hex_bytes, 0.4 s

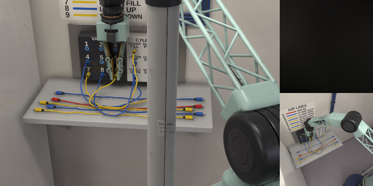R -112 780 1616, 0 100 3, 99 0 -12, 13. Camera 856, -1 48 88, 100 1 0

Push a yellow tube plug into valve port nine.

7C080B8067FA7F980CD72
